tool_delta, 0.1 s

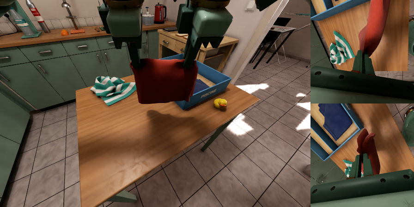R 87 120 279, -2 96 28, 7 28 -96, 7. L -51 120 275, -1 96 29, 4 29 -96, 3. Base. Head 3 46. Camera 398, 0 72 70, 100 0 0

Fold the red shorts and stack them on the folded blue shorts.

R504505485502503510497 L504493490502503510497 B500500500
